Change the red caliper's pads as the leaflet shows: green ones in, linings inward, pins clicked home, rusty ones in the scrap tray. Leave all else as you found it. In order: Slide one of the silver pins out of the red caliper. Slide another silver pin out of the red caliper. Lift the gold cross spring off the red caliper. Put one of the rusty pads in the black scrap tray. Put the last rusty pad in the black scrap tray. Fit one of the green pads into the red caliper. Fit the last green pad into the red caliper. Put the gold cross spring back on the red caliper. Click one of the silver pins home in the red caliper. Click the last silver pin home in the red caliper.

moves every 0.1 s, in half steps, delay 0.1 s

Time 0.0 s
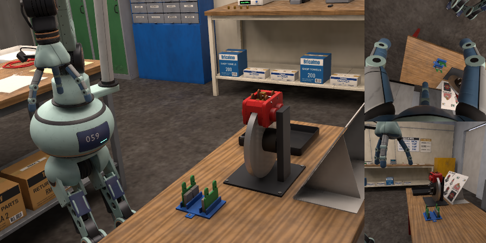C521 R412582530500600500570500571142t500418647i571541647m429541647e397504614

hold
B504498502
B513493509
B526486517
B538479525
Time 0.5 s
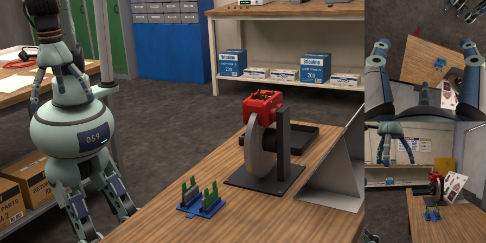C521 R415581528500600500569500573142t500418647i571541647m429541647e398504612

B547475530
B551473532
B551473533
B547475531
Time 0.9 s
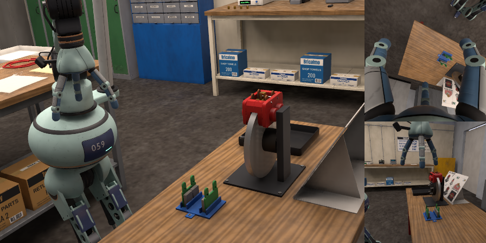C521 R437582505500600500561500579142t500418647i571541647m429541647e412504586

B539480526
B529485519
B516491510
hold
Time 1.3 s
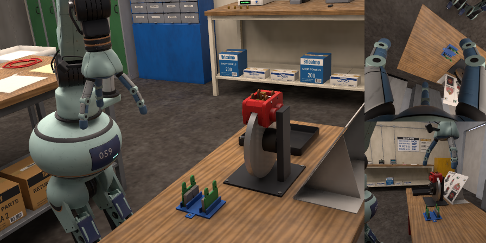C521 R452583493499600500556500583142t500418647i571541647m429541647e421504573

hold
hold
hold
hold
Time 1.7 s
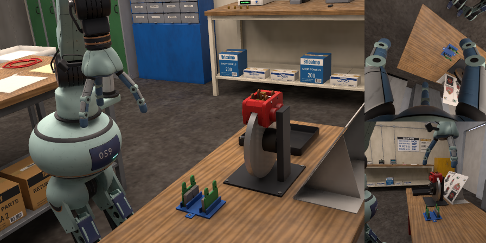C521 R450582495500600500556500583142t500418647i571541647m429541647e421504574

hold
hold
R506502511497508497500t500504500i496498500m504498500
R516506520495516493500t500512500i490494500m510494500
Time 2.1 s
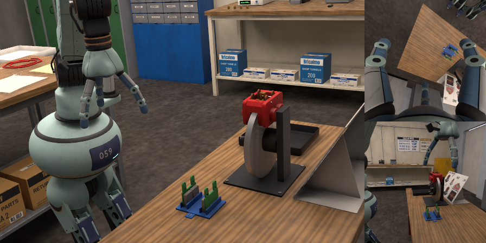C521 R451582495501600499558500581142t500419647i570540647m430540647e421504575

R524508532492522488500i490494500m510494500
R529510540488528485500t500510499i491495499m509495499
R531510544490532484500t500506500i491495500m509495500
R531510544490532484500t500505500i490495500m510495500
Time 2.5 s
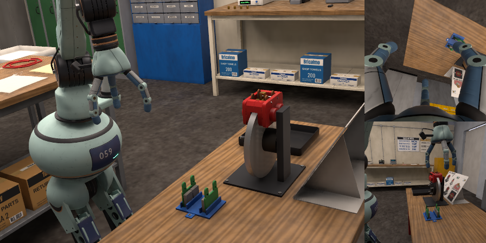C521 R458585503510599491573499568117t500433647i557533647m443533647e419499585

R532510542491530482500t500505500i490494500m510494500
R532510542491530482500t500507500i490494500m510494500
R533512544493532481500t500508500i490494500m510494500
R533512544494530479500t500508500i490494500m510494500
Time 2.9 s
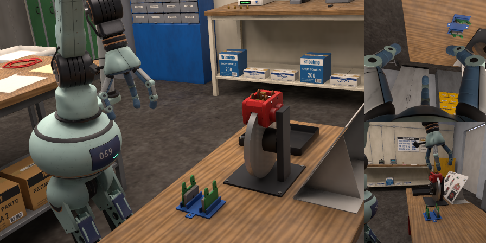C521 R465587512520596481587492549093t500441647i545526647m455526647e416495595

R530512542494530479500t500508500i490494500m510494500
R530512542496530478500t500508500i490494500m510494500
R533510544498528477500t500509500i489494500m511494500
R533510544498528477500t500511500i489494500m511494500
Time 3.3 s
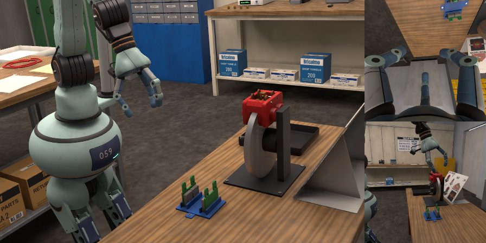C521 R472590521530591472593478528068t500451647i533519647m467519647e413492604

R533512544498528475500t500512500i489494500m511494500
R533514544499526475500t500512500i489494500m511494500
R533514544501526474500t500512500i494496500m506496500
R533512545503526473500t500512500i495497500m505497500
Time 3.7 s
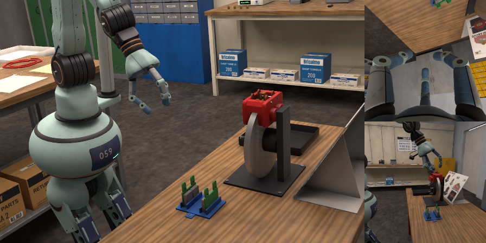C521 R479592529539585465592463511043t500464647i522513647m478513647e411492608

R534512547503524473500t500513500i497498500m504498500
R536512547505524473500t500503499i494497498m506497498
R536514547507524472500t500511495i483490491m517490491
R536514549508522474500t500504499i495497498m505497498
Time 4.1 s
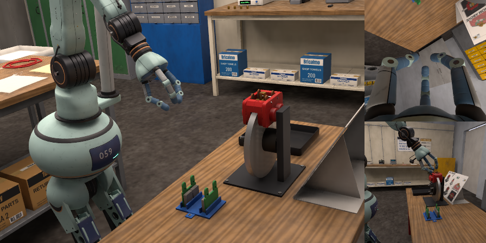C521 R488595540549577458581442490021t500476645i514508645m486508645e409491611

R539512550507522472500t500512496i489493494m511493494
R540512552509522471500t500516493i485492490m515491490
R540512552511520471500t500498502i509505504m491505504
R540512552510518469500i512508506
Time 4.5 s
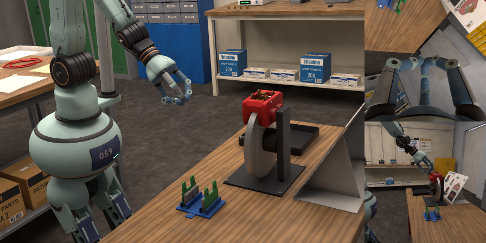C521 R496598551556568454564428473000t500489642i507502641m494502641e411491610

R540512552512518468500
R540514552513518470500t500496502
R540514552513516470500
R540516552513516470500
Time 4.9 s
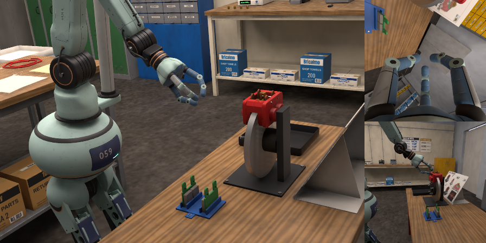C521 R505601562564559451541419458025t500480646i518510646m483510646e418493608

R540516552515514469500
R540516552514512467500
R540516552512512468500
R540516554512512468500
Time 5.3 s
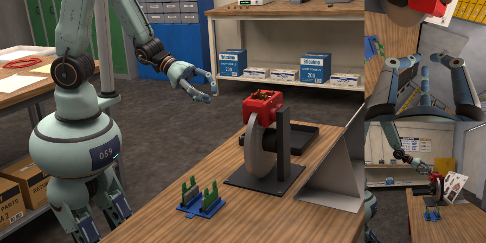C521 R514604574571548449517417446025t500479647i518510646m482510646e431497608

R540516552514512467500
R539518550513510466500
R539518550511508466500
R536516549511508466500
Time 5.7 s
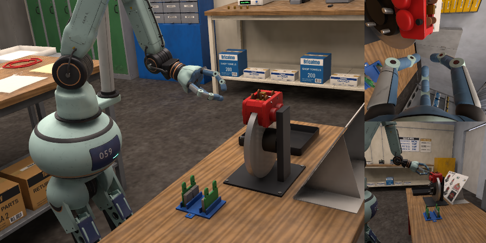C521 R523608585577534447491422438025t500479647i518510646m482510646e447504613

R536516549511508464500
R536516547511506464500
R535516545511504464500
R532514542511504464500
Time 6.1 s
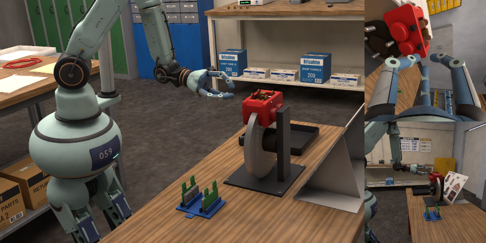C521 R531610595581518445468434432025t500479647i518510646m482510646e462515621

R531514538509502465500
R528512537508502468500
R520510527506502475500
R512506517505500483500
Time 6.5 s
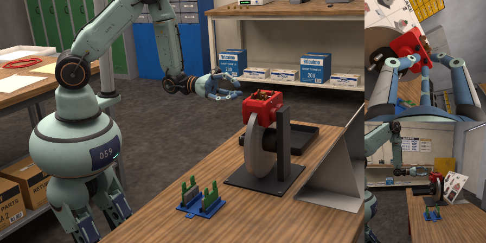C521 R537613603582502443453448429025t500479647i518510646m482510646e472526628

R505502509
hold
hold
hold
R514508497
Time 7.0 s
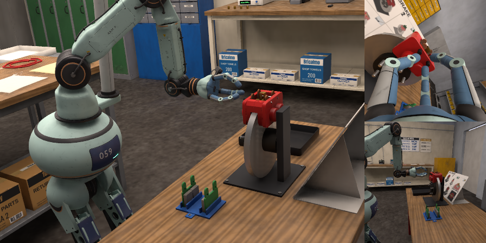C521 R537613604583500444451450428025t500479647i518510646m482510646e473527629

R527516497
R530516496
R527512492
R522506490
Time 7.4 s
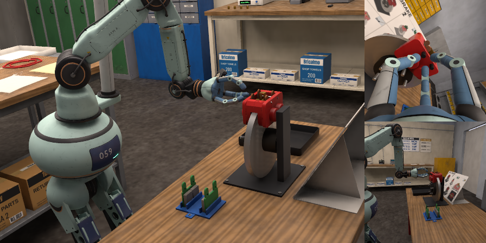C521 R543616603583500444451450428025t500479647i518510646m482510646e476531628

R519502489
R516500490
R514500491
R509500495
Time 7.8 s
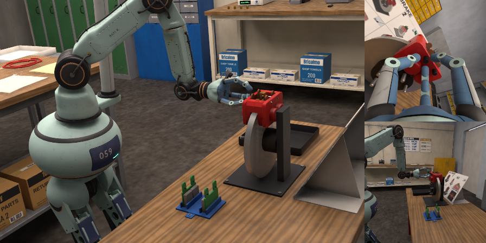C521 R546616601583500444451450428025t500479647i518510646m482510646e477532627

hold
hold
Rt500505500i496498500m504498500
hold
Rt500505500m504498500
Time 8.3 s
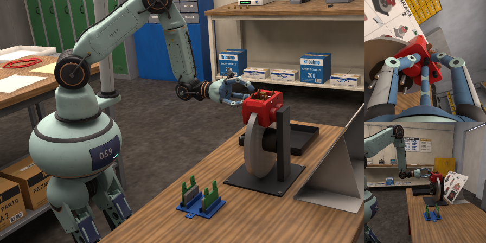C521 R548616600583500444452450428024t500480647i517510646m483510647e477532626

Rt500505500i496498500m504498500
Rt500505500i496498500m504498500
Rt500505500i496498500m504498500
Rt500505500i496498500m501500500
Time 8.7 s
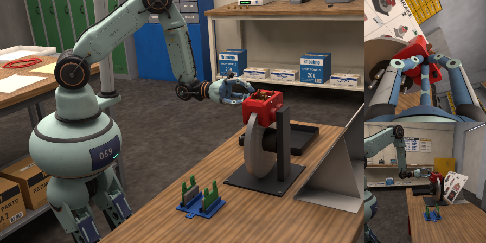C521 R548616600583500444452450428011t500488647i512507647m488507647e477532626

Rt500501499i498499499m502499499
Rt500507496i490494494m511494494
Rt500513492i483490488m519489488
Ri484491490m517490489
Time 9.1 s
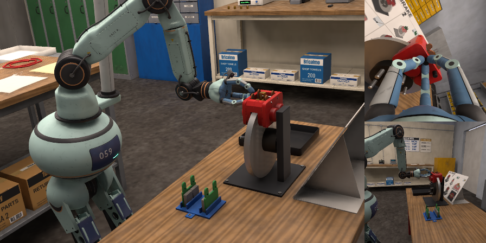C521 R548616600583500444451450428007t500490646i511506646m489506646e477532626

hold
Ri484491490m517491489
Ri483491490
Rt500513493i483491489m518491489
hold
Ri482490488m519490488
R496500501t500514492i481490488
R491500503m520490487
R486498507t500515491i480489486m521489486
R478498514t500516490i478488485m522488485
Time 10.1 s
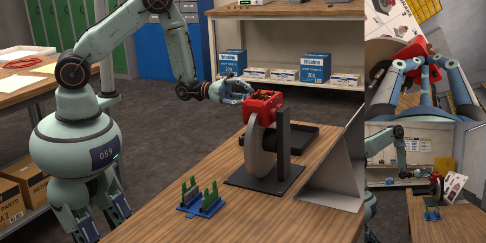C521 R547616600583500444452450428007t500490646i511506646m489506646e477532626

R471498519
R468498522i478489485
R466500523
R466498523
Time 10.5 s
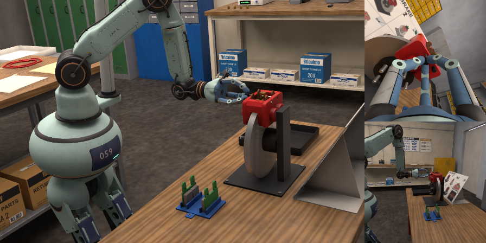C521 R542616603583501444452450428007t500491646i511506646m489506646e476531629

R466498523
R466498525
R469498522500500500500
R476498517
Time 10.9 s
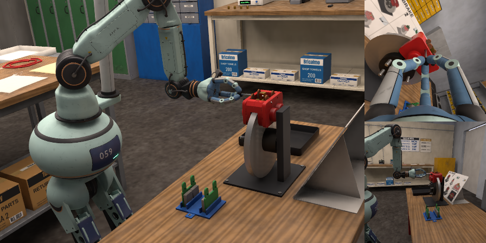C521 R536616608583501444452450428007t500491645i511506646m489506646e474530633

R486502509
R492506507
R493508505
R497510503
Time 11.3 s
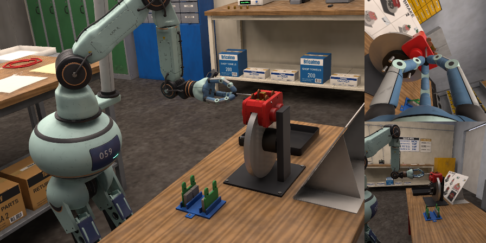C521 R533617610583501444452450428007t500491645i511506646m489506646e474531635

R500510500m523489484
hold
hold
hold
R500500500t500508496i488494494m512494493
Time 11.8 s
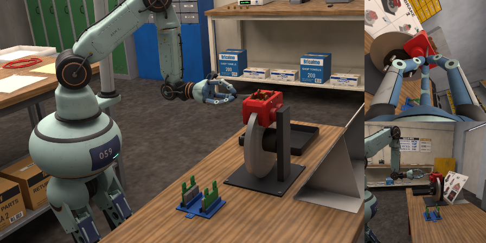C521 R533618610583500444452450428007t500491646i510506646m489506646e475532635

Rt500499500i499500500m501500500
Rt500498500i502501500m498501500
Rt500496500i503502500m497502500
Rt500492500i506504500m494504500
Rt500492500i507504500m494504499
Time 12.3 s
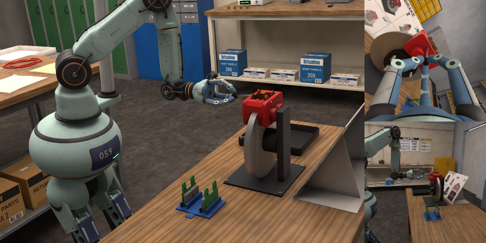C521 R533618610583501444452450428013t500487646i513507646m486508647e475532635

Ri504502501m497502500
hold
R493500505
R483500512t500499501
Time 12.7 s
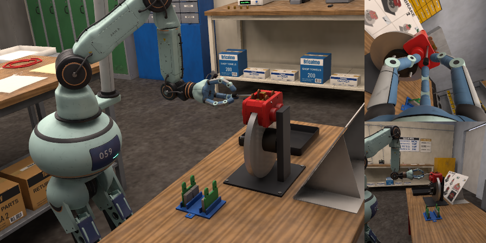C521 R533618610583501444452450428025t500480646i518510647m482510647e475532636

R475498507497498499500
R470496494496496499500
R469494477493496498500
R468492465489496498500
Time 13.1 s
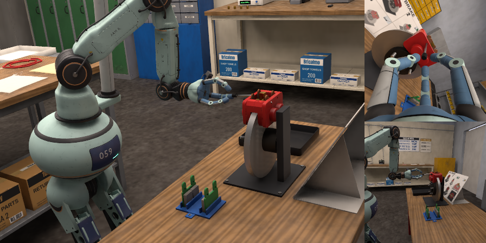C521 R527617610584499446453449428025t500479647i518510647m482510647e475532635

R475494464489496498500
R482496473492496496500
R490498484
hold
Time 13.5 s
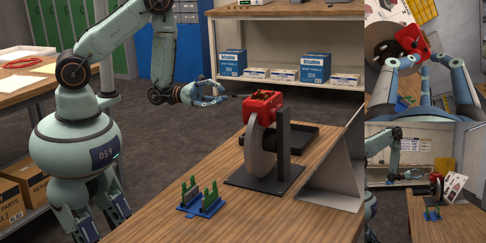C521 R522616603585494448454445430025t500479647i518510647m482510647e477534630

R499500498498500501500
R500500500
hold
R507500495
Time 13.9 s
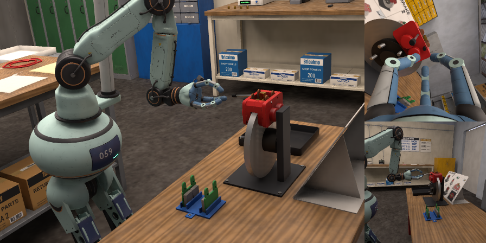C521 R522616603586494449454444431025t500479647i518510647m482510647e477534630

R517500488
R529500479
R539502473
R544500469
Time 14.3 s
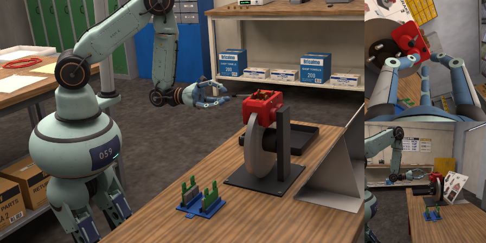C521 R527616599585494448454444431025t500479647i518510647m482510647e478534625

R544500467498500501500
R537500474
R526502482500500500500
R519500487
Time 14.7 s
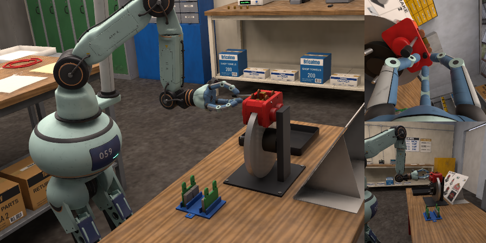C521 R536616593585493448454444432025t500479647i518510647m482510647e479534619

R517500488
R515500488
R514500491
R511500494
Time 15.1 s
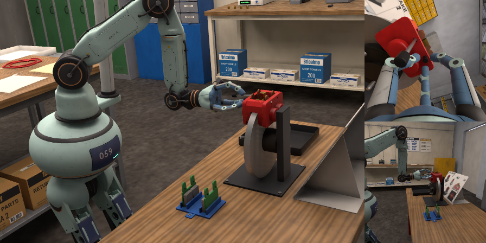C521 R540616591585493448454444432025t500479647i518510647m482510647e479534617

hold
hold
R500500500t500506500i495497500m504497500
hold
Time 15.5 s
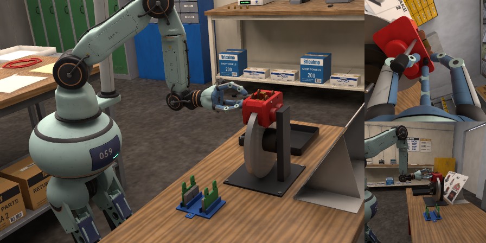C521 R541616590585493448454444431024t500480647i517510647m483510647e479534617

Rt500506500i495497500m505497500
Rt500506500i495497500m505498500
Rt500506500i495497500m505498500
Rt500506500i499499500m505497500
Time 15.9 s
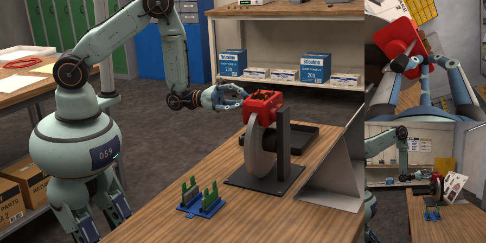C521 R541616590585493448454444431011t500488647i512507648m488507647e479534617

Rt500504498i494497497m504497498
Rt500510494i485492491m513493492
Rt500514491i481489487m517490488
Ri482490488
Rt500513493m516491490
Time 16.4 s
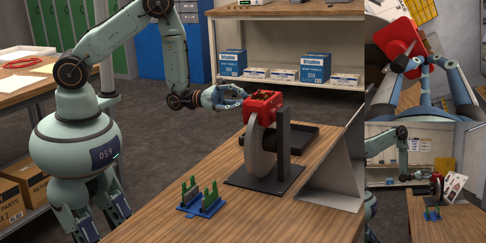C521 R541616590585493448454444431007t500490646i511506647m490506646e479534617

Ri483490489
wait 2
R495500504
R489500506
R481500511t500514492i481489488m518490488
R474498518t500516491i479488486m520489486
R469500522t500518489i476487483m522488484
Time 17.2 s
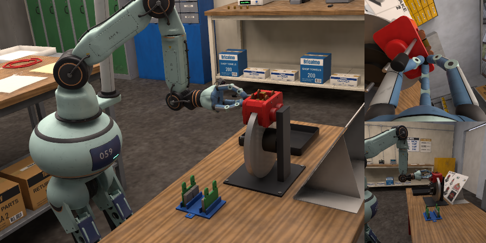C521 R539616591585493448454444431007t500489647i511506647m490506647e479534618

R468500522
R466500523i477487484
R466500523
R466498523
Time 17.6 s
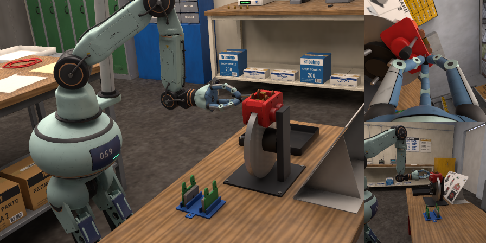C521 R534616594585493448454444431007t500490646i510506647m490506647e478534621

R466498523
R471500521
R484500514t500514492i480488486m519489487
R490504508t500512494i483490489m516491490
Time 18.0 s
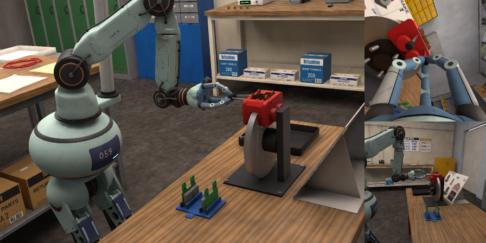C521 R528616598585493448454444431007t500490646i510506647m490506646e478534625

R491506505
R495510504m516492490
R498510501
R500506500
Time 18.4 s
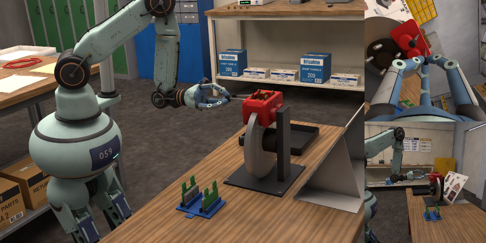C521 R526617600585493448454444431007t500489647i511506647m490506646e479535626

hold
R500502500
hold
Rt500510495i488493493m513494493
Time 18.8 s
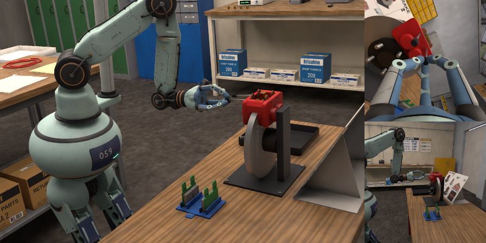C521 R526618600585493448454444432007t500489647i510506647m489506646e480536626

Rt500503499i496498498m504498498
Rt500499500i501500500m499500500
Rt500497500i502501500m497501500
Rt500495500i504502500m496502500
Rt500490499i508505499m492505499
Rt500492500i506504500m494504500
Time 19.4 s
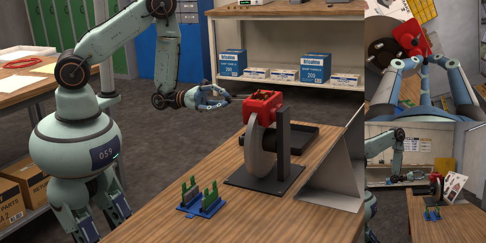C521 R526618600585493448454444431015t500485647i514507647m486507647e480536626

Rm497503500
R498500501t500499500
R488500508
R480498516
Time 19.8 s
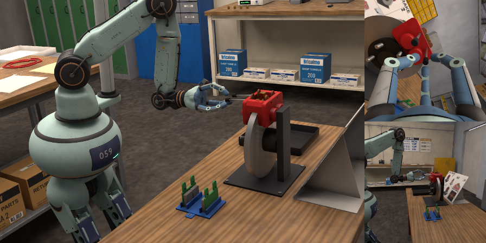C521 R526618600585493448454444431027t500478647i519511647m482511647e479536627

R479492514505500507500
R486482509509500514500
R494474502514502522500
R501468497518502527500
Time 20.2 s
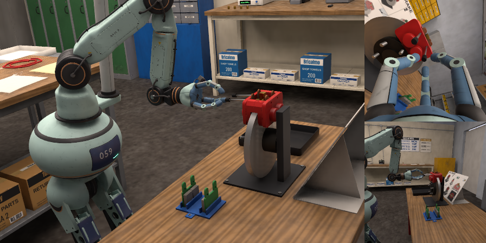C521 R522616602585502448458444429027t500478647i519511647m482511647e472526628

R503466497521500529500
R505466496522500531500
R507468495523500528500
R511470494524498525500
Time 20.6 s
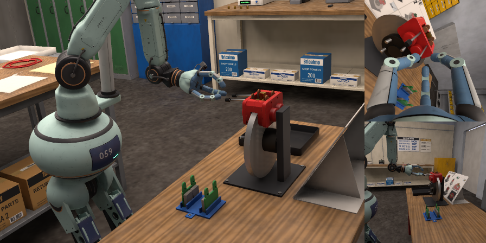C521 R523610602583525449468446422027t500478647i519511647m482511647e456510624

R516476490527494522500
R521482488531492521500
R526488484530490519500
R528490484529488517500
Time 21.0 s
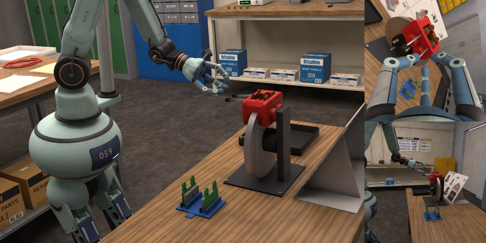C521 R527605600578550462481461410027t500478647i519511647m482511647e436498614

R530492483528486518500
R530492483524484521500
R532490482523482524500
R532490482520482525500
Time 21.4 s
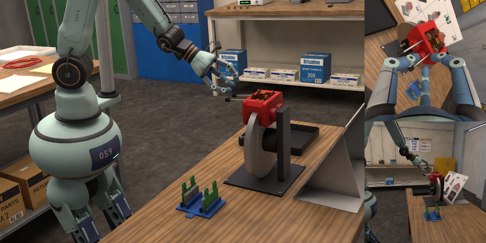C521 R533604597572567481496477403027t500478647i519511647m482511647e432497610

R530492483516482526500
R531492485512482528500
R531492485508482529500
R531494485506480530500
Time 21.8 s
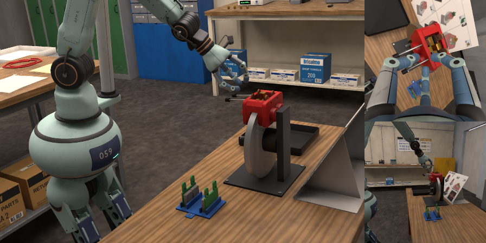C521 R540602593558581498513488401027t500478647i519511647m482511647e437499606

R529494487506480530500
R529494487502482529500
R529494487498484530500
R529494487496484531500
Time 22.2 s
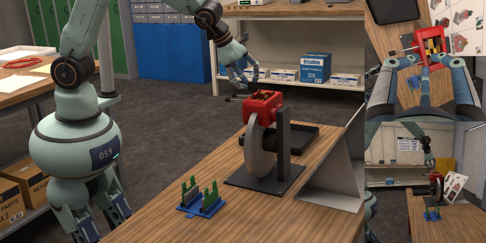C521 R546601590538592507528495404027t500478647i519511647m482511647e448506603

R528494488496484531500
R528494488494486530500
R528496488491488529500
R526496491489490527500
